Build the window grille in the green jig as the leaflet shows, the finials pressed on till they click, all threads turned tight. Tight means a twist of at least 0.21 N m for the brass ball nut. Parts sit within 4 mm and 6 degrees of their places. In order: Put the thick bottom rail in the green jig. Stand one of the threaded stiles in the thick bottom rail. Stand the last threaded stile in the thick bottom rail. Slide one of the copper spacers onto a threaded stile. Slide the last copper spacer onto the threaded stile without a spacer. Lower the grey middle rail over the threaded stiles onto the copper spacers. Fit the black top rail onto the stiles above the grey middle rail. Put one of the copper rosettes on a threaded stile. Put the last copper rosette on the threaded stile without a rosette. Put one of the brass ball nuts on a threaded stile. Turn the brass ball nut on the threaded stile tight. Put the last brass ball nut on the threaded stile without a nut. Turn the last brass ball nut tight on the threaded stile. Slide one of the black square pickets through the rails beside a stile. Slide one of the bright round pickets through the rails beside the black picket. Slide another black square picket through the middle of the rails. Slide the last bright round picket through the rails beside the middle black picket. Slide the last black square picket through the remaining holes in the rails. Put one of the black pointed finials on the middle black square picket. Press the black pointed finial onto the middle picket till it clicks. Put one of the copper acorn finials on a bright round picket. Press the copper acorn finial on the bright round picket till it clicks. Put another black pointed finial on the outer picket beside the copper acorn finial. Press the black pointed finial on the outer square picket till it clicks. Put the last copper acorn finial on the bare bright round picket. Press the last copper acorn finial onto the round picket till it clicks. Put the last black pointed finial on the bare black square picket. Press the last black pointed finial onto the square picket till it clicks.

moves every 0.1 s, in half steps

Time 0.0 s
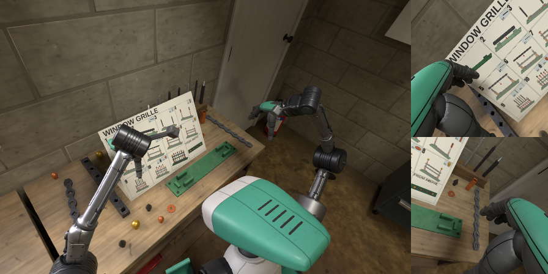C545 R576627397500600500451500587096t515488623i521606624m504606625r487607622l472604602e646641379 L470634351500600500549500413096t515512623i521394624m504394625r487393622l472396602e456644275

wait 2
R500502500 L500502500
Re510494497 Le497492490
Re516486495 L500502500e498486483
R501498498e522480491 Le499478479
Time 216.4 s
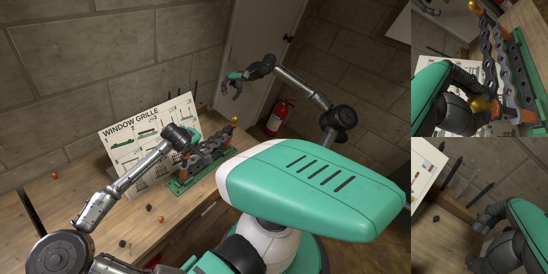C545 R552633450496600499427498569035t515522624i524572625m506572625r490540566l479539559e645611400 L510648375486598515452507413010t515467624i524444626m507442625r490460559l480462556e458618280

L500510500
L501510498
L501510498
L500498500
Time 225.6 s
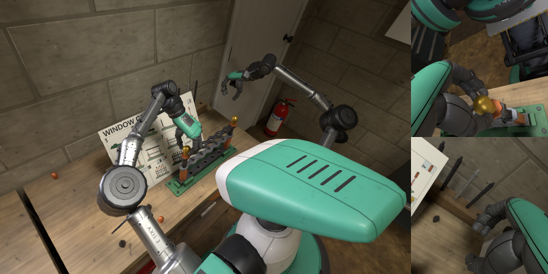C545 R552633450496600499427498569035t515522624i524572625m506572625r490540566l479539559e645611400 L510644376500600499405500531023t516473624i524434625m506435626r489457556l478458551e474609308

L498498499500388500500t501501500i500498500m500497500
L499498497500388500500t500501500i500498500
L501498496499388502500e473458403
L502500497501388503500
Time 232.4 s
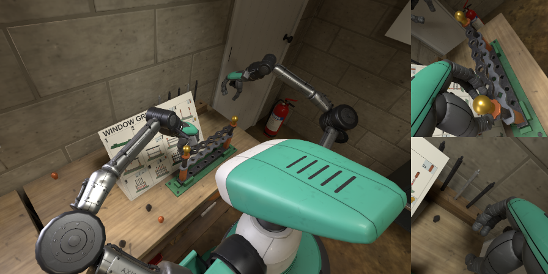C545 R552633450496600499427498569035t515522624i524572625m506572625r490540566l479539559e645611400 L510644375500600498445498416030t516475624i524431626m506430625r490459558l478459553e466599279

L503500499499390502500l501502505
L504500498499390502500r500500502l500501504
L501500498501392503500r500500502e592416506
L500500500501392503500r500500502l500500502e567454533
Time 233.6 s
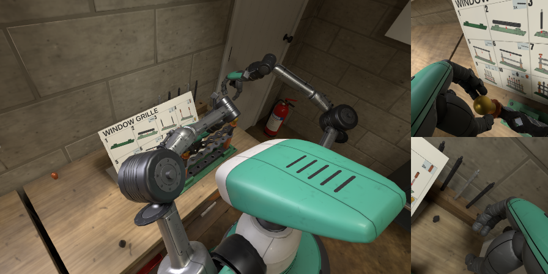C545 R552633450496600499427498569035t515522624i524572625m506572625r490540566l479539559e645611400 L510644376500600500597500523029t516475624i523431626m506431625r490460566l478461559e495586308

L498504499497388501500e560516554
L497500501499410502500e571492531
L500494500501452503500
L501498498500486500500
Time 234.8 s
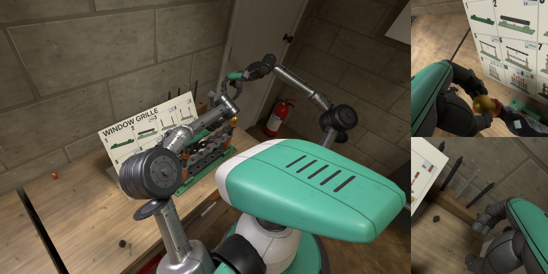C545 R552633450496600499427498569035t515522624i524572625m506572625r490540566l479539559e645611400 L510644376500600499599500514023t516471624i524433625m506433625r490460565l479461559e492588308

L501498498501610498500t501483495i499510498m499509497r500500497l500500498
L499498497501610498500t502476491i498513496m499513495
L499498497501610498500t501478492i498511496m500512495r500500497l501499497
L499496497501610498500t501480493r500500497
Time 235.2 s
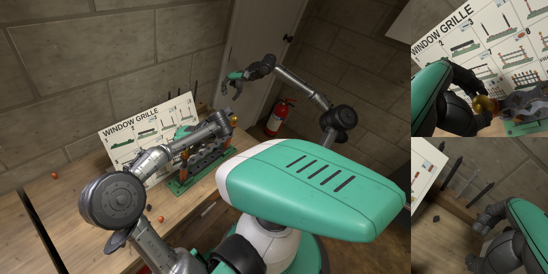C545 R552633450496600499427498569035t515522624i524572625m506572625r490540566l479539559e645611400 L510645375500600499579499439020t516469624i523435625m506435625r490460562l479461556e477591294

L499496497501610498500t500481494i499510497m500511496l501499498e431554434
L498496499503610499500t500482494m500510496r500500497l500500498
L500494500501610498500t500484495i499509498m500509497l500500498
L500496500501610498500t499485495i499508498r500499497l500500498e460570478
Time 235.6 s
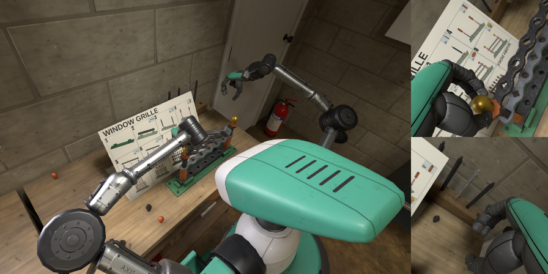C545 R552633450496600499427498569035t515522624i524572625m506572625r490540566l479539559e645611400 L510645375500600498512498401020t516470624i524435625m506435625r491460559l479460554e463605283

L499496502501610498500t499487496i499507498m500508497l500499498
L499496502501612498500t499488497i499506499m500506498
L499496502501612498500t499490497i499505499r499499499l500499499
L499496502501612498500m500505498l500499499e508550560
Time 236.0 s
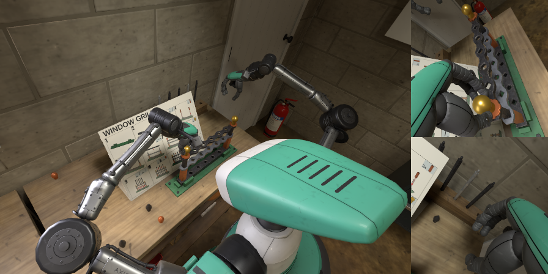C545 R552633450496600499427498569035t515522624i524572625m506572625r490540566l479539559e645611400 L510645375499600498437498422021t516471624i524435626m506435625r490459557l479459552e459619286

L500496500501612498500t499492498i499504499r499499499
L503496499501612498500t498493498i499503499m500504498r500499499e534524585
L503496499500612500500e547502584
L504496498500612500500r500499500
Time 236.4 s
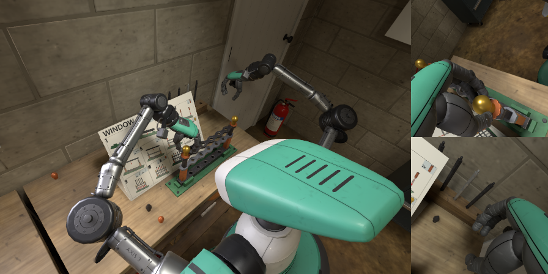C545 R552633450496600499427498569035t515522624i524572625m506572625r490540566l479539559e645611400 L509645376500600499400500491022t516471624i524435626m507434625r490458556l478458551e465624302

L504496498500610500500t499490498i499505499m500506498e567480583
L504496498499592502500t499488496i499506498m500507497e562470566
L504496498499572502500t500487496i499507498m500507497e553454543
L506498499498562503500t499488497e555428525
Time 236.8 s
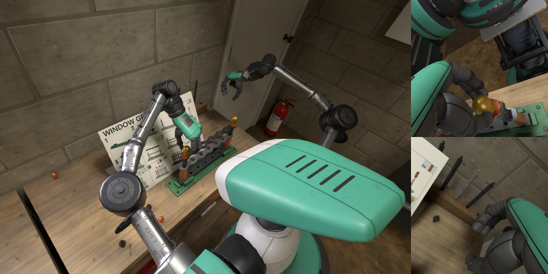C545 R552633450496600499427498569035t515522624i524572625m506572625r490540566l479539559e645611400 L509645376501600499416501554021t516470624i524435625m507435625r490457556l478458551e477619315

Re501498498 L503496499499554504500t499487497e560404514
L501494498501532503500t499484495i499507498m499508497e543432504
hold
Lt499486496
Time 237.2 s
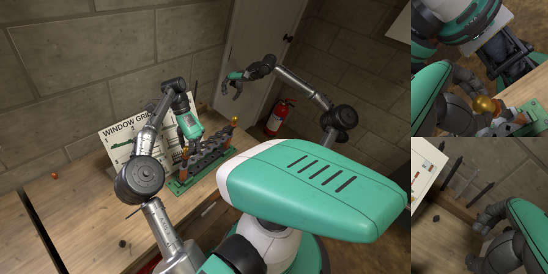C545 R552633450496600499427498569035t515522624i524572625m506572625r490540566l479539559e645610400 L510644376501600499432501573020t516470624i524435625m506435625r490457556l478458551e485607317

Lt499488497m500507498
L501496498498492503500t499492498i499505499m500505499
L501496498498456503500t500497499i500501499m500502499
L501496498499416502500t500500499i500499500m500499500e436516448
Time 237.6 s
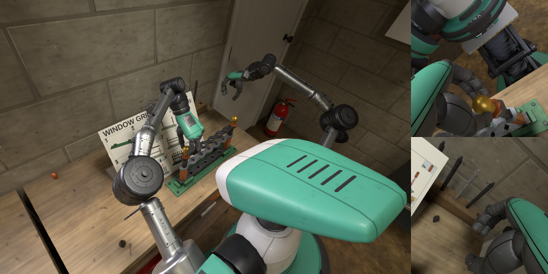C545 R552633450496600499427498569035t515522624i524572625m506572625r490540566l479539559e645610400 L510644376500600499423501564021t516471624i524435625m506434626r490457556l478458551e483607315

L498496499500394500500t500501500i500499500e418528428
L497496498500388500500t501501500i500498500m500498500e420528418
L499496497499388502500t501501500i500498500m500497500
L501498498500388500500t501501500i500498500
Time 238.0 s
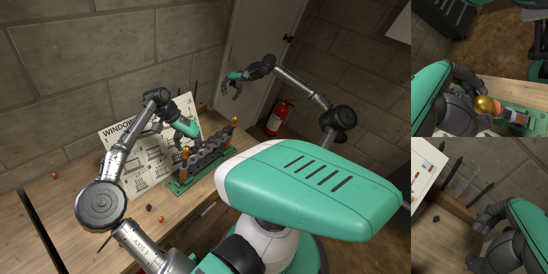C545 R552633450496600499427498569035t515522624i524572625m506572625r490540566l479539559e645611400 L509645376500600498400499491026t516473624i524432625m506432626r490457556l478458551e467611299

L501498498502388501500
L501500496502390501500e489448408
L502500497500390500500
L501498498499390502500r500501502l500501501e537406433
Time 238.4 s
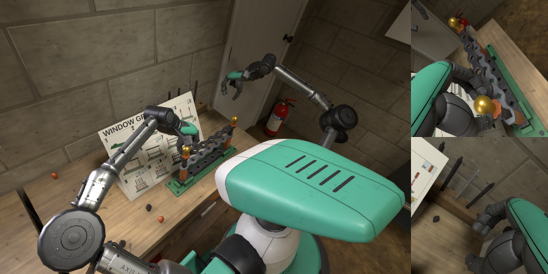C545 R552633450496600499427498569035t515522624i524572625m506572625r490540566l479539559e645610400 L510644375500600498437499422028t516474624i524431625m506431626r490457556l478458551e465601281

L501502498499390502500t499501500l500502503
L501500498501390503500r500503504l500501502e592384470
L501502498501390503500i499500500r500501506l501501505e603398494
L498500499499392504500l501501504e583434519
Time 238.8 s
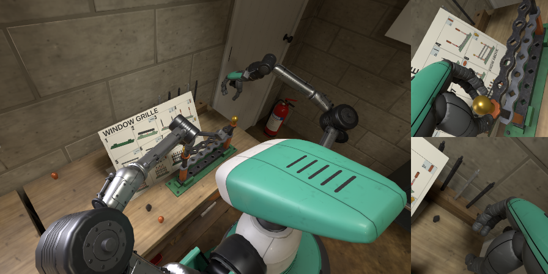C545 R552633450496600499427498569035t515522624i524572625m506572625r490540566l479539559e645610400 L510644375501600499511498401029t515475624i524431625m506431626r490460561l478460554e481580275

L499502502498392503500r500500504l500500503e552474549
L499502502499390502500l500500502e530500573
L498500503499388504500r500500502e519518590
L499498502498386503500e513534603
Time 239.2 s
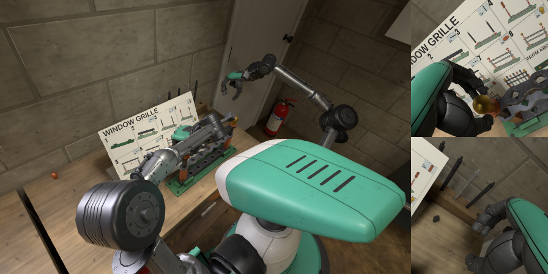C545 R552633450496600499427498569035t515522624i524572625m506572625r490540566l479539559e645611400 L510644376501600499578499438029t515475624i523431625m506430626r490460565l478460558e488578287

L502500501498386503500r500500501l500500501e518542606
L500500500498388503500
L500502500496388502500e548530583
L500500500497388501500l501501501e532548579
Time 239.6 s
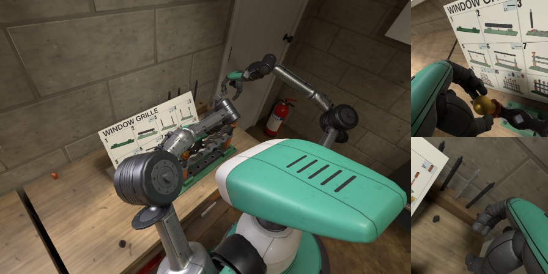C545 R552633450496600499427498569035t515522624i524572625m506572625r490540566l479539559e645610400 L510644376500600500599500514029t515475624i523431625m506430626r490460566l478460559e495585306

L500502500497388501500e542534564
L498502499497394501500e570502542
L500496500499430502500e562488519
L501496498501472503500
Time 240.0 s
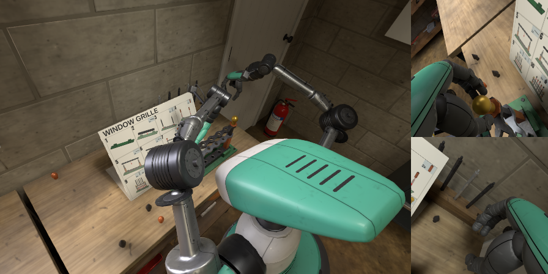C545 R552633450496600499427498569035t515522624i524572625m506572625r490540566l479539559e645611400 L510644376500600499567501574029t515475624i523431625m506430626r490460566l479461560e505588316

hold
hold
L500500500
hold
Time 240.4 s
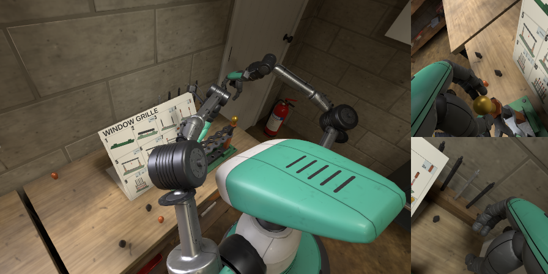C545 R552633450496600499427498569035t515522624i524572625m506572625r490540566l479539559e645611400 L510644376500600499565501576029t515475624i523431625m506430626r490460566l479461560e506587316

L501500498498520499500t500496500i500505500m500505500e483502496
L501502498498562499500t500495499i500503499m500503499e443514484
L501500498501596498500t500499500i500502500m500502500e421518474
L500498500502610497500t500498499i500503499m500502499e436494452
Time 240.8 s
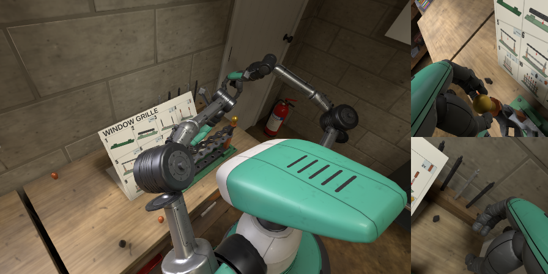C545 R552633450496600499427498569035t515522624i524572625m506572625r490540566l479539559e645611400 L510644376500600498589501545024t515472624i524433625m506433625r490460566l479461560e497590313

L500496500501610498500t501489497i499508498m500507498r500500498l500499498
L502496497502610501500t502479494i499511497m500511496r500500497l500500497e443486433
L502498497501612498500t501476492i498512496m500512495
L499496497501612498500r500500497l501500497
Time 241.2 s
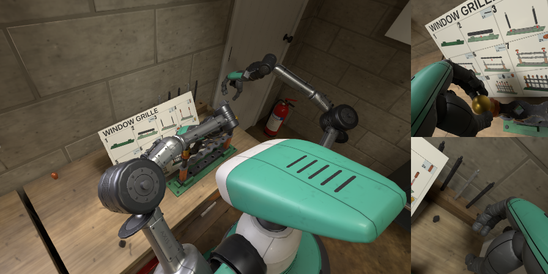C545 R552633450496600499427498569035t515522624i524572625m506572625r490540566l479539559e645611400 L510645376500600498594500467020t516470624i524436625m506435625r490460563l479461557e484588300

L499496497501610498500m499512495r500500497
L499496497501610498500l501499498
L499496497501610498500r500500497l500500498
L498496499501610498500t500480493i499511497m500511496l500500498e442564447
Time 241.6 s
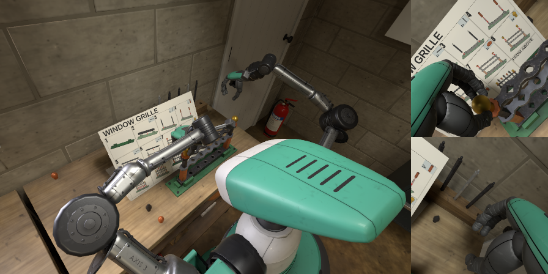C545 R552633450496600499427498569035t515522624i524572625m506572625r490540566l479539559e645611400 L510645375500600498542499409020t517470624i523436625m505435625r490460560l479460554e468599286

L498496499501610498500t499481494i499510497m500510496r500499497l500500498
L497494501502610497500t499483494l500499498
L499496502502610497500t499484495i499509498m501509497
L499496502501610498500t499486496i499508498m501508497r499499499l500499499e487564527
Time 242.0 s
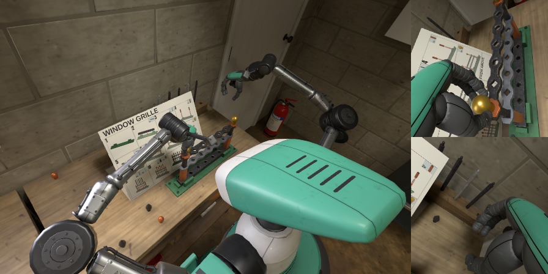C545 R552633450496600499427498569035t515522624i524572625m506572625r490540566l479539559e645611400 L510645375499600499464499407020t516470624i524436625m506435625r490459557l479460552e460614282

L499496502499610497500t498486496l500499499
L499496502499610497500t498488496i499507498m500507497r500499499
L502496501499612497500t498489497i499506499r500499499e527536583
L503496499499614497500t498490497
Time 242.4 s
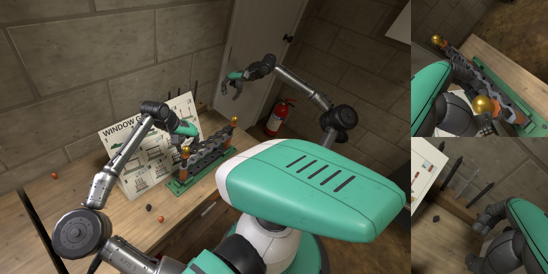C545 R552633450496600499427498569035t515522624i524572625m506572625r490540566l479539559e645611400 L509645376499600500408499460021t516471624i524436625m506435625r490458556l478459551e462624295

L504496501498614499500t498489497i499506498r500499499e554496592
L504496501498612499500m500506498
L506496499497602501500t498490497i499505498e568478579
L506496499497584501500t498488497e561468560
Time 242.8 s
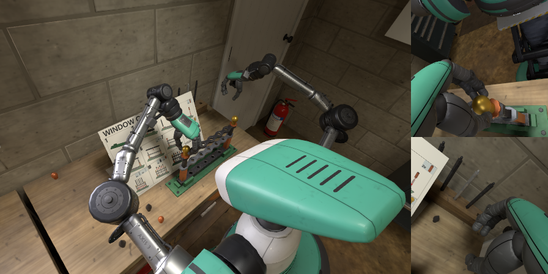C545 R552633450496600499427498569035t515522624i524572625m506572625r490540566l479539559e645611400 L509645376500600500407500536021t516471624i524436625m506435625r490457556l478459551e473623312

L506496499497568501500t499487496i499506498m500507497e555440537
L506498499497562501500t499486496i499507498e559408520
Re499504502 L503496499499544502500e554414510
L503494499499520502500t499485495i499507498m499507497
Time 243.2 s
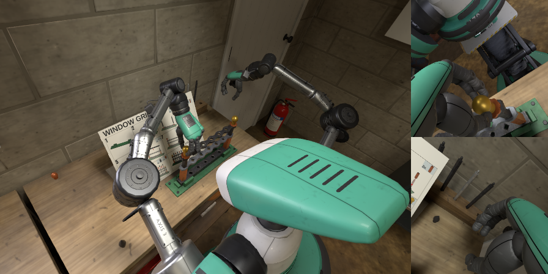C545 R552632450496600499427497569035t515522624i524572625m506572625r490540566l479539559e645610400 L509645376500600499430501571020t516471624i524436625m507435625r490457556l478459551e484608317

Lt499484495m499508497
L500494500t499484495i499508498
Lt499484495m500509497
L504494498499484502500t500490498i499505499m500505499
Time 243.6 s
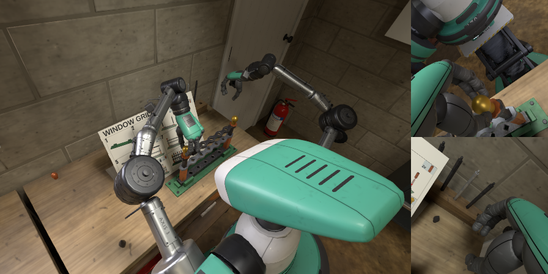C545 R552633450496600499427498569035t515522624i524572625m506572625r490540566l479539559e645611400 L509645376500600499431501573019t515470624i524436625m506435625r490457556l478459551e485607317

L501496498501444503500t500498500i500501500m500501500
L498496499502408501500t500501500i500499500m500499500e429514438
L498496499500390500500t500501500i500498500e416530424
Re500500500 L499496497498388499500t501501499i499498499m500498499e423532417
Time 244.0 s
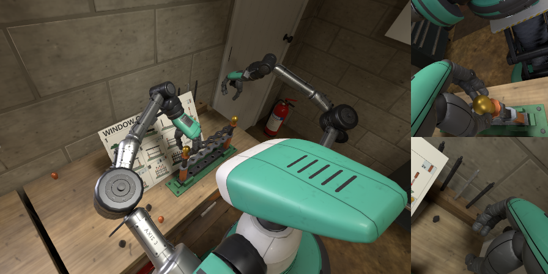C545 R552633450496600499427498569035t515522624i524572625m506572625r490540566l479539559e645611400 L509645376499600499403499525024t515473624i525434625m506434626r490457556l478459551e473610307

L501498498500388500500t501501499i499498499m500498499
L501496498502390501500
L501498498502390501500e477458405
L501498498500390500500
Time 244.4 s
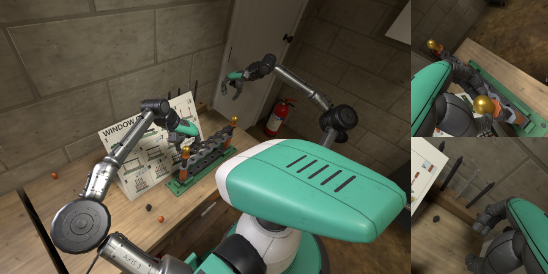C545 R552633450496600499427498569035t515522624i524572625m506572625r490540566l479539559e645611400 L510645376499600498415498448027t515474623i524432624m506432625r490457556l478459551e464608288

L501500498500388500500e518422423
L501500498502390501500
L504498498502392501500t500502501i500498501m500499501r500502505l500501504e567394458
L503500499499394502500t500497500i500500501m500501500r500502510l501502508
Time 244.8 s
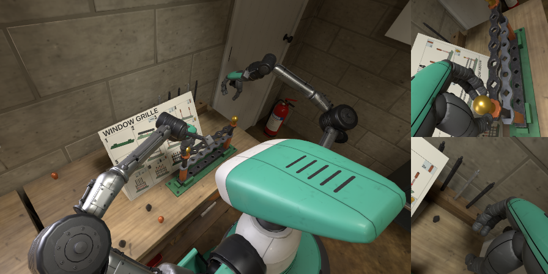C545 R552633450496600499427498569035t515522624i524572625m506572625r490540566l479539559e645611400 L510645375500600499477499403028t515474623i524432625m506431625r490458557l478459552e471590276

L500500500499394502500t500502501i500499501m500499501r500502509l501502508e593408502
L500502500499394502500t500501501e572444526
L498500499498392503500m500499500e544480553
L499500502498388503500e525506577
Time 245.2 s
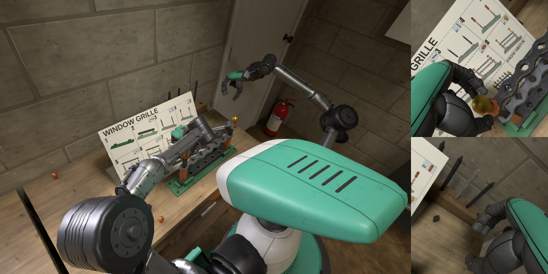C545 R552633450496600499427498569035t515522624i524572625m506572625r490540566l479539559e645611400 L510645375501600499551498414030t515476625i524431626m506430626r490460566l479461559e485577280

L499500504499386502500e518524596
L501500503499388502500e519534604
L502500501498388503500
L501500498496388502500
